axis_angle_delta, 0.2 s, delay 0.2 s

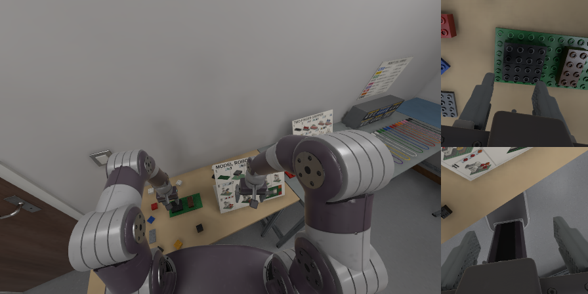R 325 -128 267, 0 0 -100, 0 -100 0, 94. L 396 259 88, 1 -1 -100, 23 -97 1, 49. Base. Camera 24 0 865, 72 -1 -69, -1 -100 0

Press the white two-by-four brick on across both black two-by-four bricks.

right position: 0.0 0.0 0.0; rotation: -0.34 -0.94 -0.01 0.1
left position: -4.3 9.6 0.3; rotation: 0.10 0.05 -0.99 5.1
base: 0.0 0.0 0.0
